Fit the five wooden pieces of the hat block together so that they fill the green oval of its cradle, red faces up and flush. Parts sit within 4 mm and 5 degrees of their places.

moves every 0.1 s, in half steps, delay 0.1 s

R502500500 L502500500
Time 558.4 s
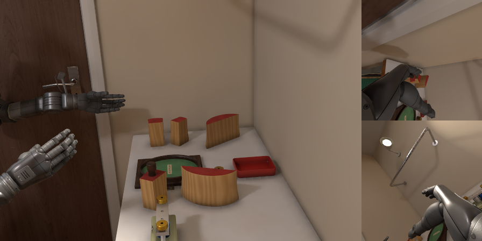C521 R409600491527483595585459468096t515488623i521606624m504606625r487607622l472604602e301620439 L429607614594483471467458416096t515512623i521394624m504394625r487393622l472396602e305623630

hold
Ri501500500r500489501l500498501
Ri502500500m501500500r500458494l502476507
Ri502500500m502500500r502437467l506446496
Rm502500500r503450448l507439468
Rl505462455
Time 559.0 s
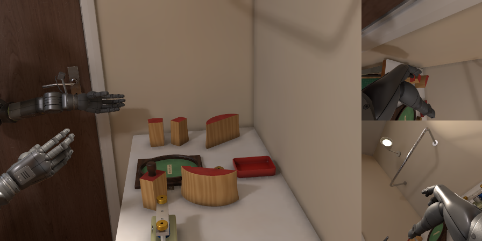C521 R409600491527483595585459468096t515488623i523605624m505606625r488550602l476562605e301620439 L429607614594483471467458416096t515512623i521394624m504394625r487393622l472396602e305623630

Rl501489465
Rl500500486
Ri500498501r500500495l500501494
R506498501498504500500t500506501i500491501m500494500
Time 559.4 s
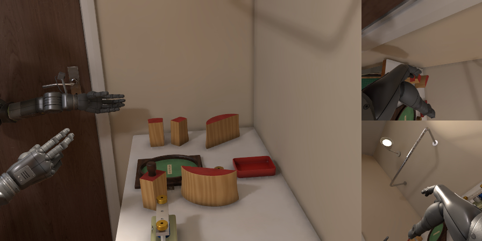C521 R409600491527483595585459468096t515488623i523606624m506606625r490540571l478538563e301620439 L429607614594483471467458416096t515512623i521394624m504394625r487393622l472396602e305623630

R515496504494508499500t500511501i500486501m500488500
R529492511485518496500t500511501i501488500m500488500
R546488517477530495500t500508500i501497500m500489500
R555486520469538494500t500506500i500497500m500495500
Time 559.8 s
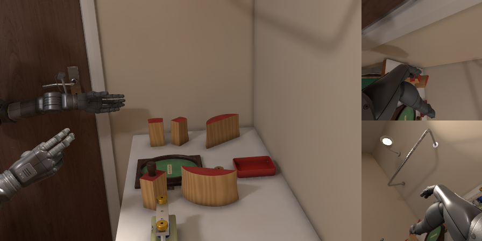C521 R413599493536489593581454463079t515499624i524591625m506594625r490540566l478539560e303622442 L429607614594483471467458416096t515512623i521394624m504394625r487393622l472396602e305623630

R559484519465542494500t500502500i500499500m501500500
R554484516462542499500t500512501i499492500m500496500r500501498l500500498
R550484514460542501500t500502500i500499500m500498500r500501500l500500499
R544484511458538503500t500509500i500497500m500495500r500500499
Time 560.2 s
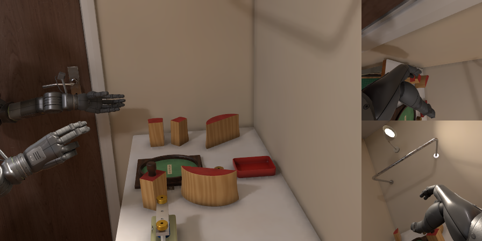C521 R425597496559508580569443455071t515504625i524589626m507591625r490540566l478539560e308624446 L429607614594483471467458416096t515512623i521394624m504394625r487393622l472396602e305623630

R539484509457536507500t500496500i500503500m500501500r500500501
R531486506455534510500t500496500m500501500
R521490506455532513500
R513490505452530518500e570460465
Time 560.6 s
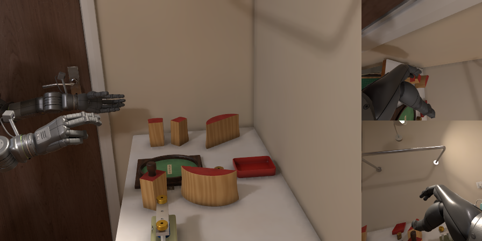C521 R434594497578535552559430460069t515505625i523589626m506589625r490540566l478539559e323619439 L429607614594483471467458416096t515512623i521394624m504394625r487393622l472396602e305623630

R504490503450526520500e569462473
R494492501450520522500e563468486
R486494502453516526500e560472497
R480494502455512526500e557474501
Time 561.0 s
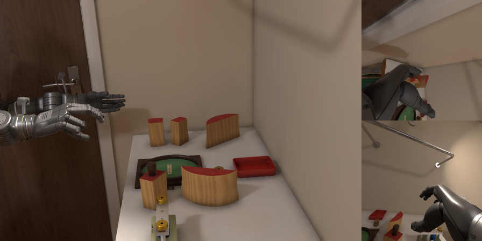C521 R434593497577560520564427475070t515504625i523589626m506589625r490540566l478539559e337612435 L429607614594483471467458416096t515512623i521394624m504394625r487393622l472396602e305623630

R476496501461508525500e549478506
R476498501468506522500e539484507
R482498500476502515500
R488498499485500510500
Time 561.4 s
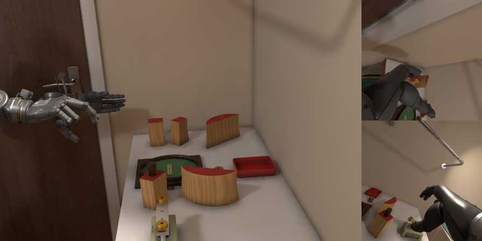C521 R428593496567575498574434490070t515504625i523589626m506589625r490540566l478539559e345608436 L429607614594483471467458416096t515512623i521394624m504394625r487393622l472396602e305623630

hold
R498500500498502502500
hold
hold
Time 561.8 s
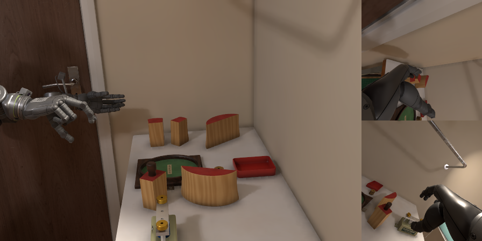C521 R427593496564577494576436493070t515504625i523589626m506589625r490540566l478539559e346607437 L429607614594483471467458416096t515512623i521394624m504394625r487393622l472396602e305623630

hold
hold
R502498498
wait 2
R502500498
B503498500
B510494499
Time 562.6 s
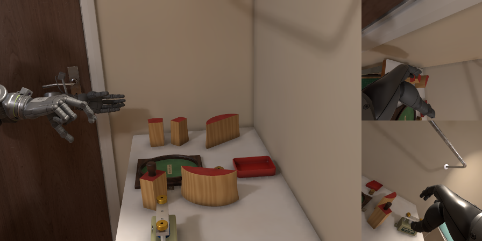C521 R427593496564577494576436493070t515504625i523589626m506589625r490540566l478539559e347607436 L429607614594483471467458416096t515512623i521394624m504394625r487393622l472396602e306623630

B521489497
B531483495
B540478494
B547474493
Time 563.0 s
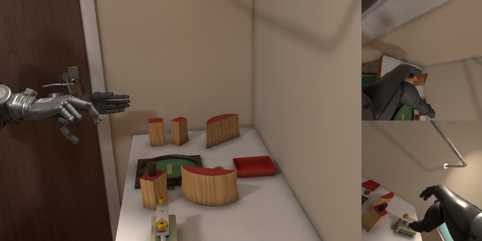C521 R436593489564577493576436492070t515504625i523589626m506589625r490540566l478539559e357607428 L439607607594483470466458416096t515512623i521394624m504394625r487393622l472396602e319623622

B553471492
B557469492
B558468492
B557468492
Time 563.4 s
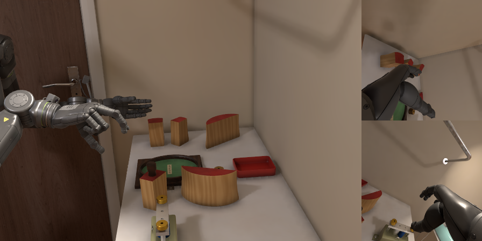C521 R457593471564577492576436490070t515504625i523589626m506589625r490540566l478539559e377607412 L463607589593483468464458417096t515512623i521394624m504394625r487393622l472396602e343623607

B555469492
B552471492
B546475493
B539479494
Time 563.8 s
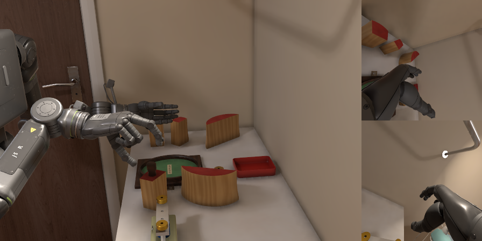C521 R475593454563577491576436489070t515504625i523589626m506589625r490540566l478539559e391607399 L484607572593483466462458417096t515512623i521394624m504394625r487393622l472396602e360623595

B530484496
B521489497
B510494499
hold
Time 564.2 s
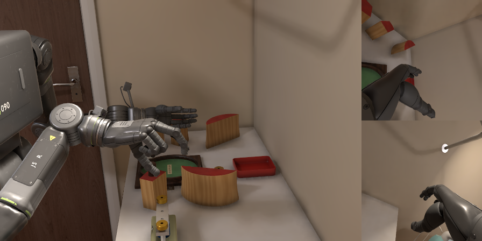C521 R488594442563577490576436487070t515504625i523589626m506589625r490540566l478539559e403607389 L498607560592483465461458418096t515512623i521394624m504394625r487393622l472396602e375623585

hold
hold
hold
hold
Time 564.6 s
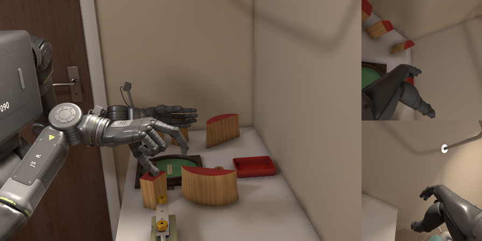C521 R487593443564576489575436488070t515504625i523589626m506589625r490540566l478539559e403607389 L497607561592483465461458418096t515512623i521394624m504394625r487393622l472396602e375623585

hold
hold
hold
hold
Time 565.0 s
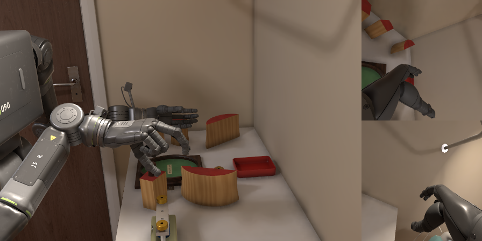C521 R487593443563577490576436488070t515504625i523589626m506589625r490540566l478539559e403607389 L497607561592483465461458418096t515512623i521394624m504394625r487393622l472396602e375623585

hold
Li501500500r500513502l500503502
Li502500500m501500500r501546492l502524507
Li502500500m502500500r502561468l506556494
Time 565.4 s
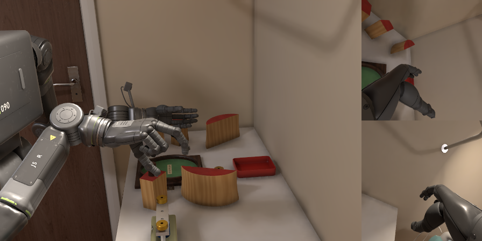C521 R487593443563577490576436488070t515504625i523589626m506589625r490540566l478539559e403607389 L497607561592483465461458418096t515512623i522395624m504394625r488402623l472398604e375623585

Lr502549450l507560465
Lr502521458l504537454
Lr501504479l501508467
Ll500499486
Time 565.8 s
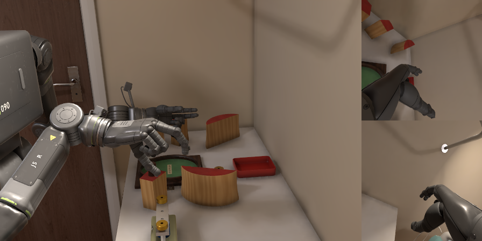C521 R487593443563577490576436488070t515504625i523589626m506589625r490540566l478539559e403607389 L497607561592483465461458418096t515512623i523394624m506394625r490461573l478462568e375623585

Lt500499500i500503501m500501500r500499495l501499494
L504492503504500498500t500494501i500510501m500507500
L509484509509498493500t500489501i500514501m500512500
L516468518522498483500t500492501i501507500m500512500
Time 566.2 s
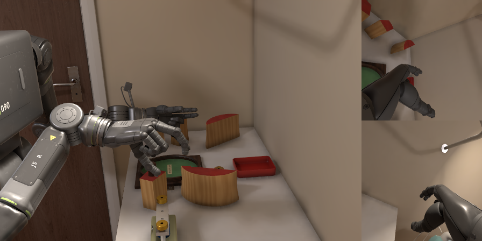C521 R487593443563577490576436488070t515504625i523589626m506589625r490540566l478539559e403607389 L498607561592482465461459418096t515510623i523399625m506396625r490460567l479461560e375623585

L523452527533498474500t500494500i501504500m500505500
L528444531541498471500t500498500i501500500
L529442525547500472500t500487501i499507500m500505500r500500498l500500499
L528446517551502474500t500498500i499500500m500501500r500500499l500500501
